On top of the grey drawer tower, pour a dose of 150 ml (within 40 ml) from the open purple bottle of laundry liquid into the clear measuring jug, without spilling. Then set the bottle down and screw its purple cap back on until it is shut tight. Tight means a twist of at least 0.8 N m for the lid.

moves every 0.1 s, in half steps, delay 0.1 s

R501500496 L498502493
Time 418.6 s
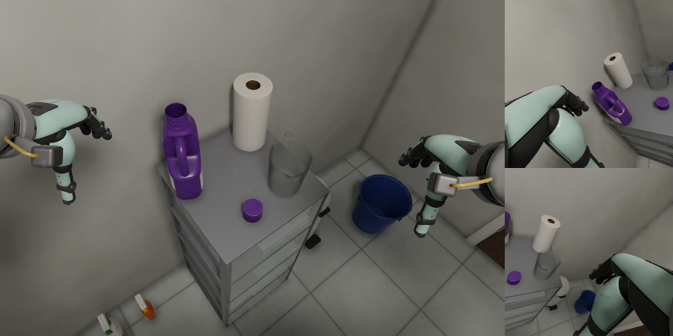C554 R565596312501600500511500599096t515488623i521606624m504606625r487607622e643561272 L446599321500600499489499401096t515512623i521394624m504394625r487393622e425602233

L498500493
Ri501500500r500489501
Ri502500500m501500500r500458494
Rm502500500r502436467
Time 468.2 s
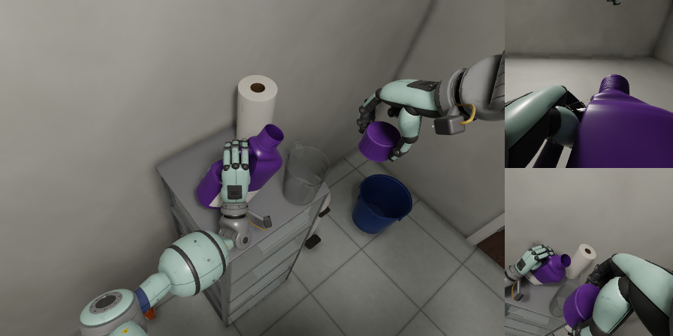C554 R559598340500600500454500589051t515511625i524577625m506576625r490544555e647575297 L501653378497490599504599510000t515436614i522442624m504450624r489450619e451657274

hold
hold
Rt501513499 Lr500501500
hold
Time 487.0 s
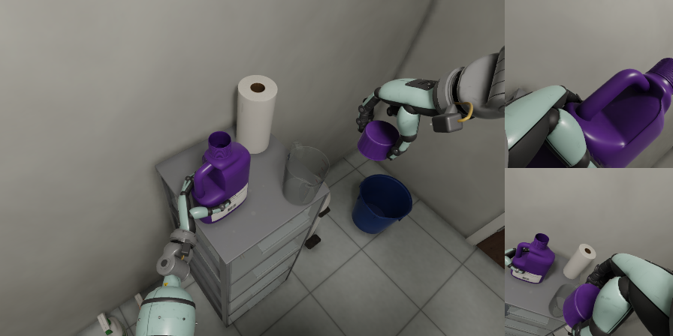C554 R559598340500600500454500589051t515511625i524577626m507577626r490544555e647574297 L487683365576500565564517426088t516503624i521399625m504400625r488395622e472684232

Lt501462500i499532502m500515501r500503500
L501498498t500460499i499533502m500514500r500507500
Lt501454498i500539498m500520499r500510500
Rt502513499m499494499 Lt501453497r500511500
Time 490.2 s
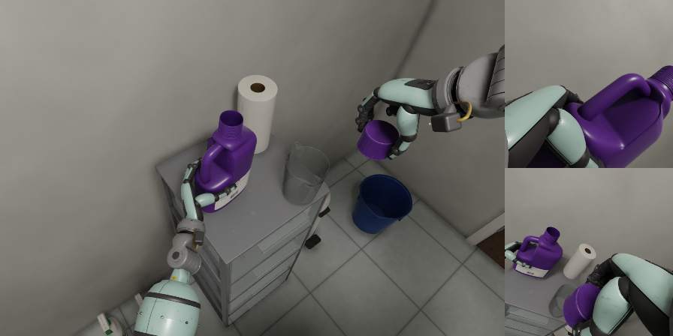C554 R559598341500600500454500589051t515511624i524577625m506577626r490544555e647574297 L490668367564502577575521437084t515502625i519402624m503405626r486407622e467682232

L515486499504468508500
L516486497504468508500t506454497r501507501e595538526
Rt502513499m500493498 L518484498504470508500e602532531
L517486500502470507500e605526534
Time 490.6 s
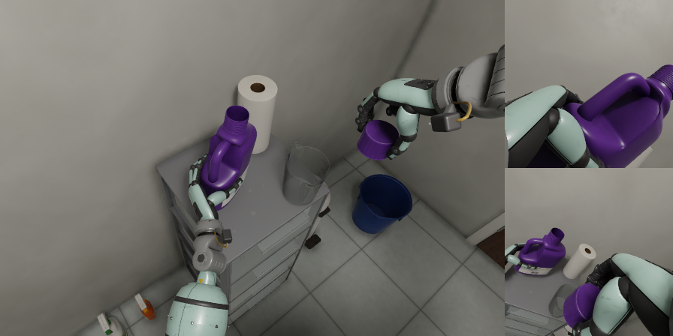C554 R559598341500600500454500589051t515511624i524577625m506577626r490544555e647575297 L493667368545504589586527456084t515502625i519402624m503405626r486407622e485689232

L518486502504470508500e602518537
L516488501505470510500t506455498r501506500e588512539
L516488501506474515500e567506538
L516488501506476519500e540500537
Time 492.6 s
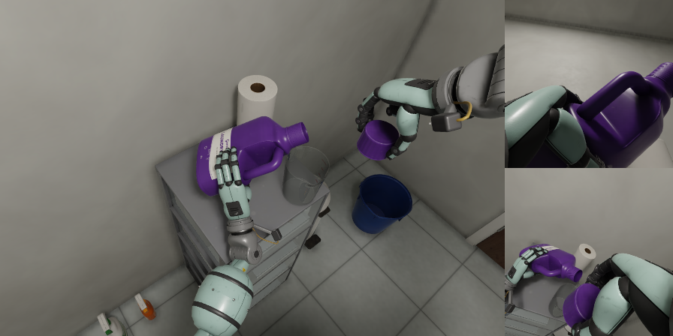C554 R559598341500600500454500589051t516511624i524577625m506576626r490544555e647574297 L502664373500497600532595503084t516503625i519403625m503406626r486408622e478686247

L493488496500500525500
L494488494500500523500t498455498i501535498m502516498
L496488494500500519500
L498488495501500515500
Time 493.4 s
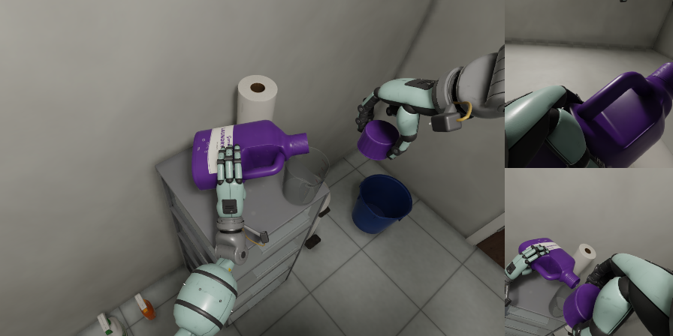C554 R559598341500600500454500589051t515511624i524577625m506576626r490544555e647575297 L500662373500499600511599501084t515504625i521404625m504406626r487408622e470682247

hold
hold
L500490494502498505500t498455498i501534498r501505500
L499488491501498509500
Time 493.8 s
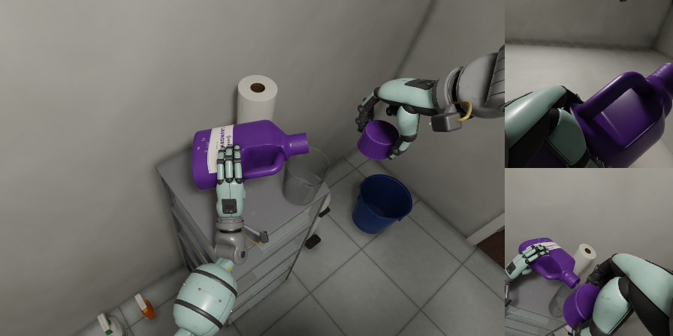C554 R559598341500600500454500589051t515511624i524577625m506576626r490544555e647575297 L500662373499499600510600501084t515504625i521404625m504406626r487408622e470682247

L497486490499496515500
L497484490499496516500e504500512
L499484491501498515500e504500514
L502488494501498515500e500496519
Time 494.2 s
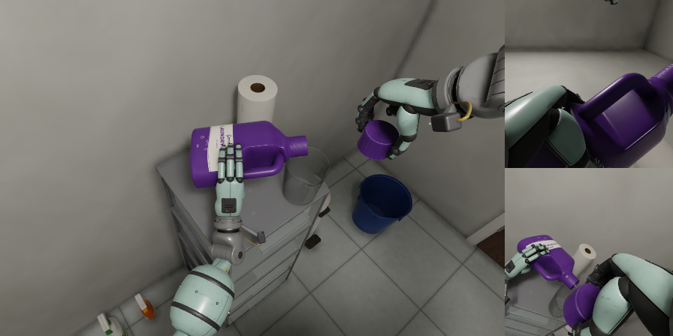C554 R559598341500600500454500589051t515511624i524577625m506576626r490544555e647575297 L500661372497501600500600499084t513504624i522404625m505406626r488408622e469682245

Rt502513499 L501488496501500511500e497494522
L501488496502500507500t504449497i498533498m500517498r500506500e499496523
Le503498522
hold
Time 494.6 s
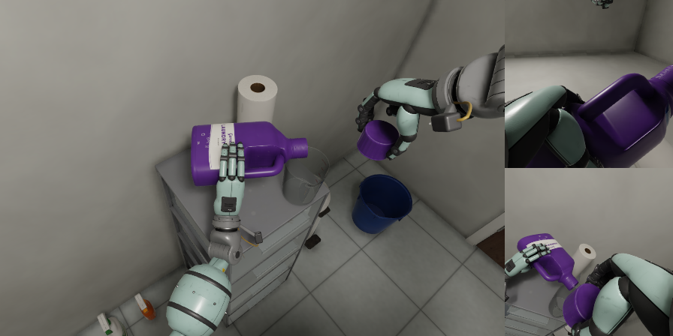C554 R559598341500600500454500589051t516511624i524577625m506576626r490544555e647575297 L500660372497501600494600499084t515504625i522404625m505406626r488408622e468682245

L500492494
hold
hold
hold
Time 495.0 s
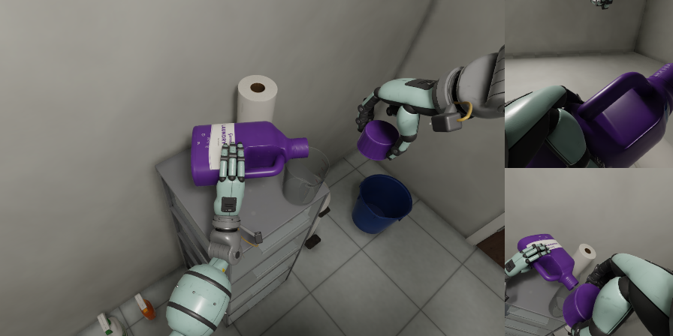C554 R559598341500600500454500589051t516511624i524577625m506576626r490544555e647574297 L500660372497501600494600499084t516504625i521404625m504406626r488408622e468681245

hold
L502490494501500503500
L502490494501500504500
L500490494502500505500
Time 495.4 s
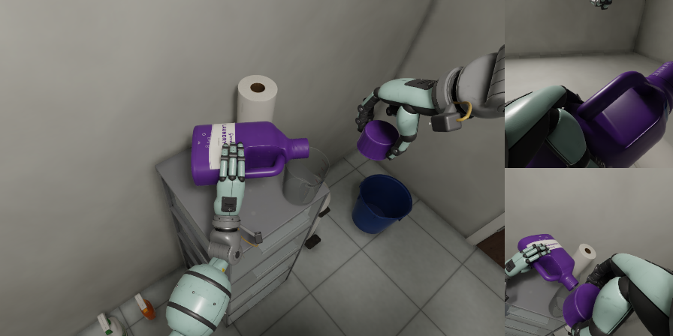C554 R559598341500600500454500589051t516511624i524577625m506576626r490544555e647575297 L500659372497501600492600498084t516504625i521404625m504406626r488408622e467681245

hold
hold
L501494496
hold
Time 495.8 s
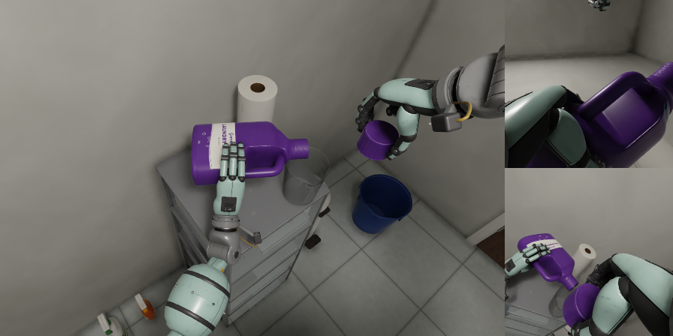C554 R559598341500600500454500589051t516511624i524577625m506576626r490544555e647575297 L500659372497501600491600499084t516504625i521404625m504406626r488408622e467681245

hold
Rt500513499
hold
L500492494501500503500
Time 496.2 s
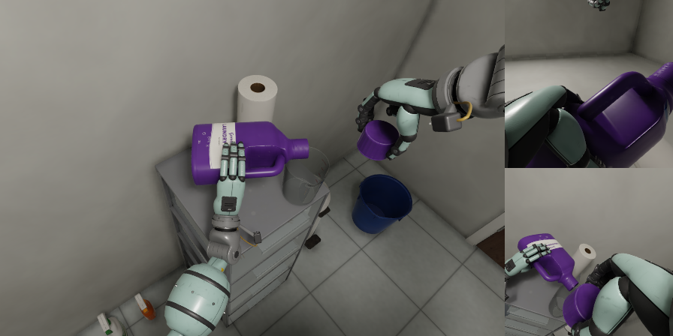C554 R559598341500600500454500589051t516511624i524577625m506576626r490544555e647575297 L500659372497501600491600499084t516504625i521404625m504406626r488408622e467681245

L500490494501500504500
L500490494501500504500
hold
hold
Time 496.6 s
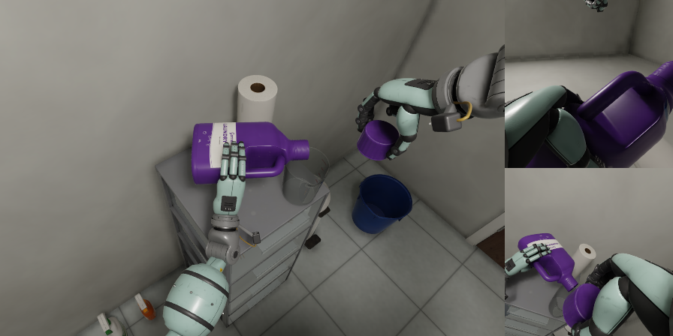C554 R559598341500600500454500589051t516511624i524577625m506576626r490544555e647574297 L500659372497502600488599498084t516504625i521404625m504406626r488408622e466681245

hold
hold
L501490496503500503500
L501488496502500505500
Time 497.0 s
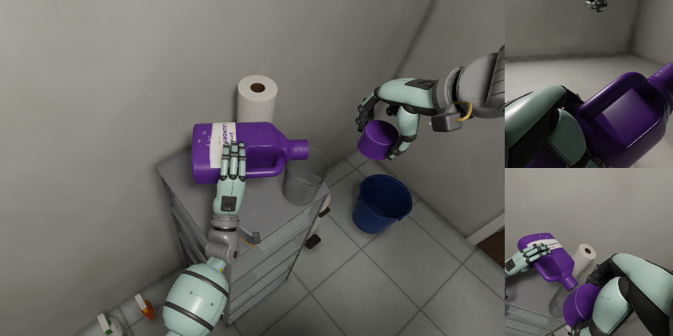C554 R559598341500600500454500589051t516511624i524577625m506576626r490544555e647575297 L500659372497502600487599498084t516504625i521404625m505406626r488409622e466680245

hold
hold
L500492494
hold
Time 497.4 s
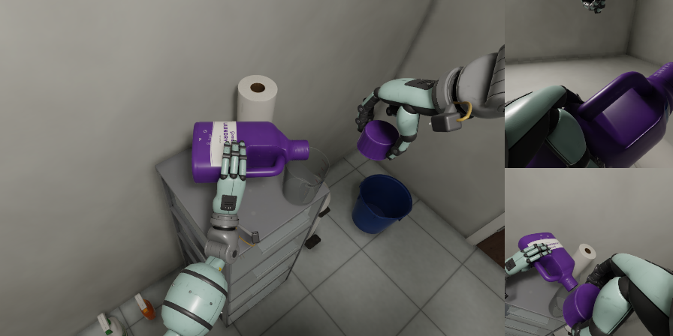C554 R559598341500600500454500589051t516511624i524577625m506576626r490544555e647575297 L500658372497502600486599498084t516504625i521404625m505406626r488408622e465680245

hold
hold
hold
Rt499513499
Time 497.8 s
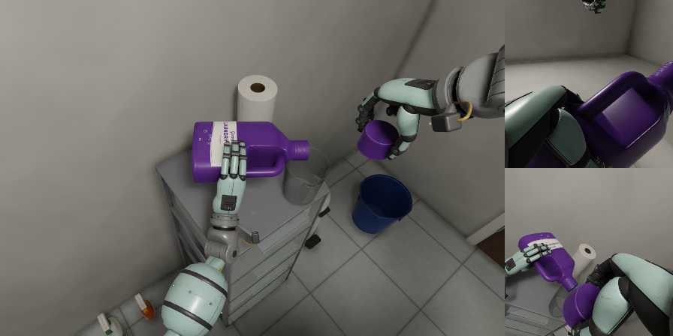C554 R559598341500600500454500589051t516511624i524577625m506576626r490544555e647575297 L500658372497502600486599498084t515504625i522404625m505406626r488408622e465680245

L502492494
L502488494501500503500
L502484494502500505500
hold
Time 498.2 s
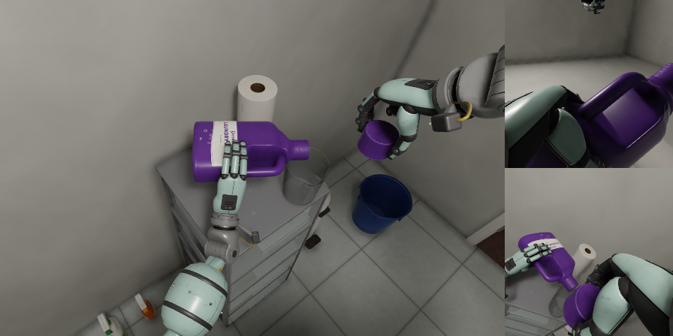C554 R559598341500600500454500589051t515511624i524577625m506576626r490544555e647575297 L500657372497502600484599498084t516504625i522404625m505406626r488408622e465680245

hold
hold
hold
hold
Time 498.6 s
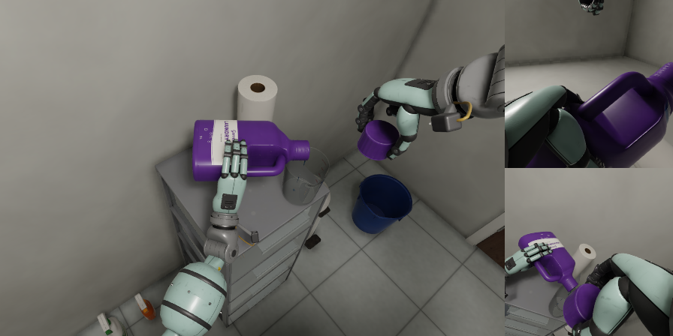C554 R559598341500600500454500589051t515511624i524577625m506576626r490544555e647575297 L500657372497501600484599498084t515504625i522404625m505406626r488408622e465680245

hold
hold
hold
hold
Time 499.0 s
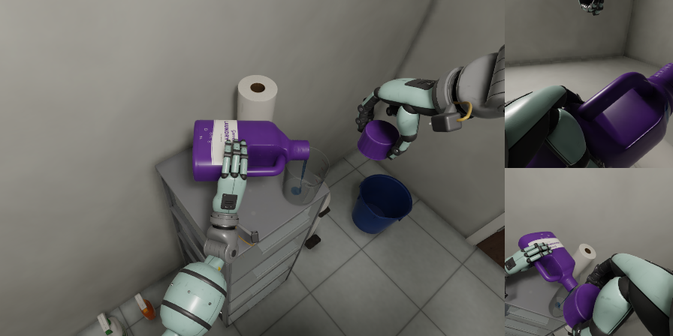C554 R559598341500600500454500589051t515511624i524577625m506576626r490544555e647575297 L500657372497501600484599498084t515504625i522404625m505406626r488408622e465680245

Rt502513499
hold
hold
hold
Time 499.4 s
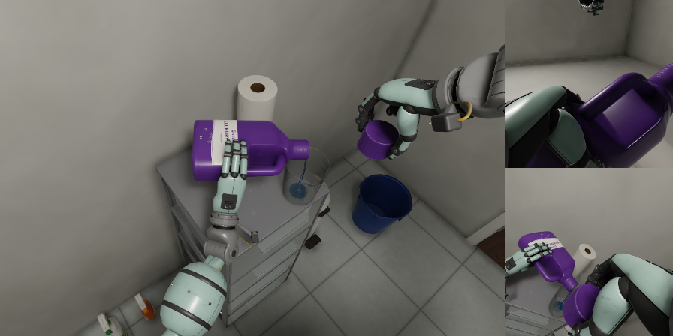C554 R559598341500600500454500589051t516510624i524577625m506576626r490544555e647575297 L500657372497501600484599498084t515504625i522404625m505406626r488408622e465680245

hold
hold
hold
hold
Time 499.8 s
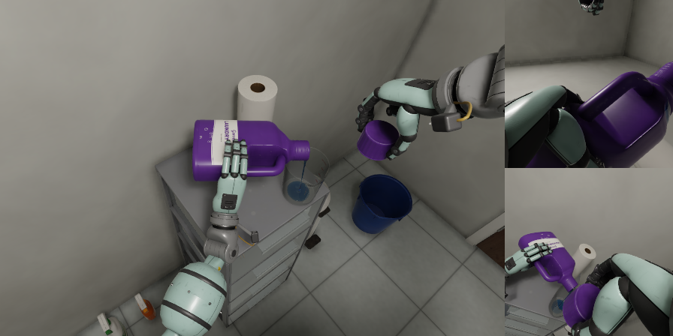C554 R559598341500600500454500589051t516510624i524577625m506576626r490544555e647575297 L500657372497501600484599498084t515504625i522404625m505406626r488408622e465680245

hold
hold
hold
hold
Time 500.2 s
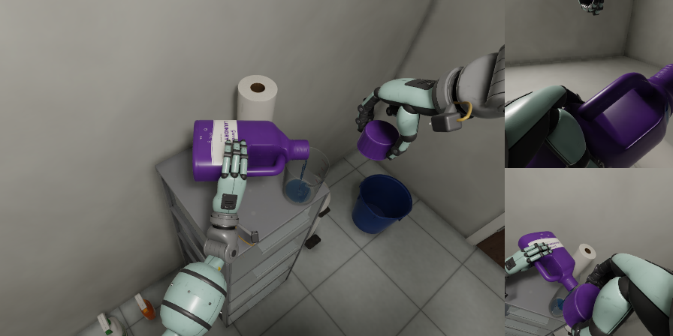C554 R559598341500600500454500589051t516510624i524577625m506576626r490544555e647575297 L500657372497501600484599498084t515504625i522404625m505406626r488408622e465680245

hold
hold
Rt500513499
hold
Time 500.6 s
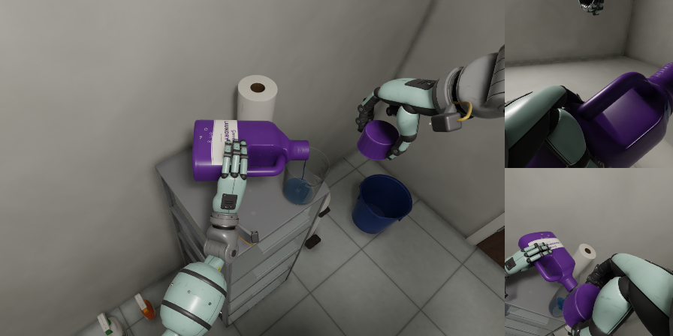C554 R559598341500600500454500589051t516510624i524577625m506576626r490544555e647575297 L500657372497501600484599498084t515504625i522404625m505406626r488408622e465680245

hold
hold
L500490494502500501500
L500488494501500503500
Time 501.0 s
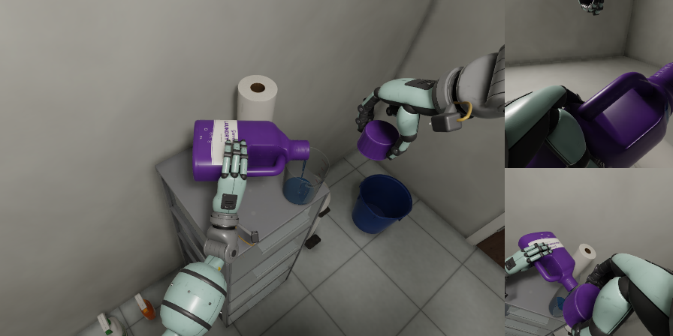C554 R559598341500600500454500589051t516510624i524577625m506576626r490544555e647575297 L500657372497501600483599498084t515504625i522404625m505406626r488408622e465680245

hold
hold
L501494496
hold
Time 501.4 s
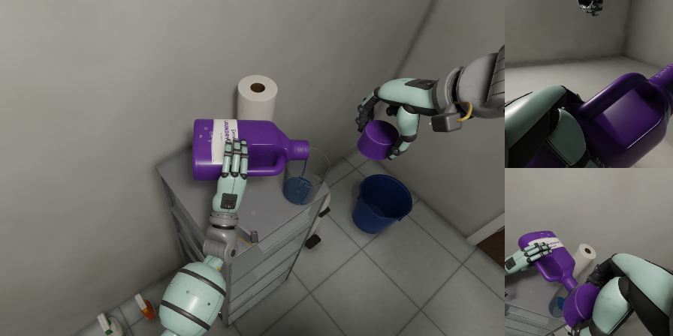C554 R559598341500600500454500589051t516510624i524577625m506576626r490544555e647575297 L500657372497502600482598498084t515504625i522404625m505406626r488408622e464680245

hold
hold
hold
hold
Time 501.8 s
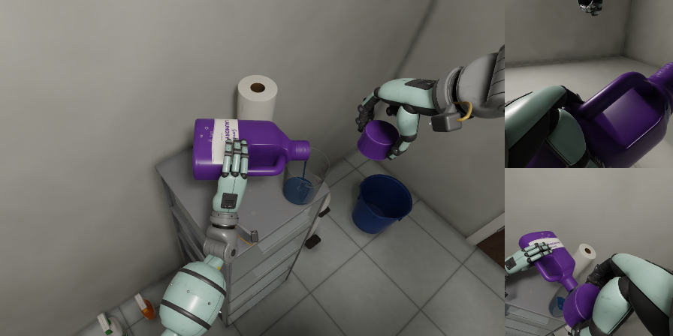C554 R559598341500600500454500589051t516510624i524577625m506576626r490544555e647575297 L500657372497502600482598498084t515504625i522404625m505406626r488408622e464680245

hold
hold
hold
hold
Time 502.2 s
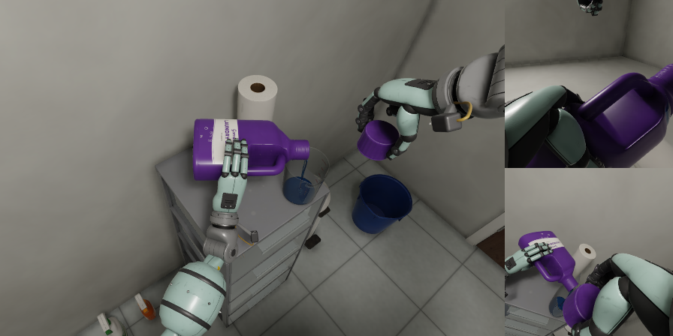C554 R559598341500600500454500589051t516510624i524577625m506576626r490544555e647575297 L500657372497502600482598498084t515504625i522404625m505406626r488408622e464680245

hold
hold
L500492494
L500490494502500501500
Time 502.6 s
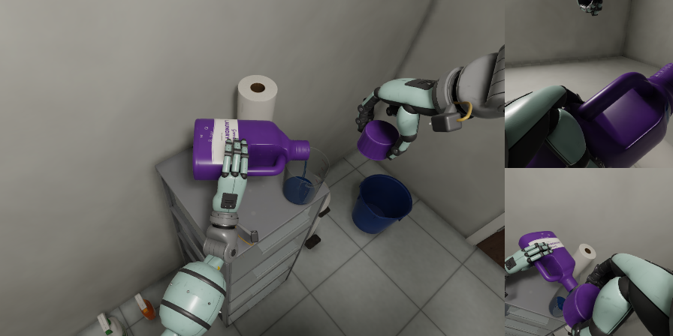C554 R559598341500600500454500589051t516510624i524577625m506576626r490544555e647575297 L500656372497502600482598498084t515504625i522404625m505406626r488408622e464680245

hold
hold
hold
hold
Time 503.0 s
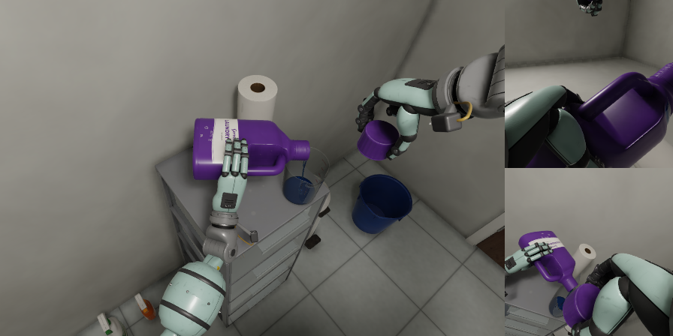C554 R559598341500600500454500589051t516510624i524577625m506576626r490544555e647575297 L500656372497502600481598498084t515504625i522404625m505406626r488408622e464679245

hold
hold
hold
hold
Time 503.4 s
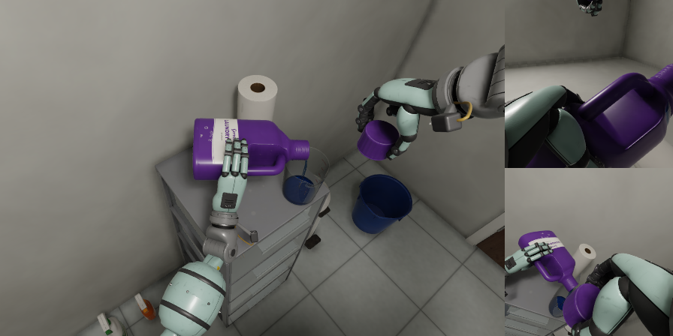C554 R559598341500600500454500589051t516510624i524577625m506576626r490544555e647575297 L500656372497502600481598498084t515504625i522404625m505406626r488408622e464679245

hold
hold
hold
hold
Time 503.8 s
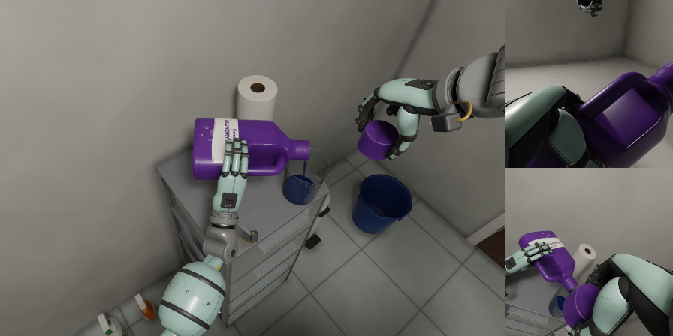C554 R559598341500600500454500589051t516510624i524577625m506576626r490544555e647575297 L500656372497502600481598498084t515504625i522404625m505406626r488408622e464679245

hold
hold
hold
hold
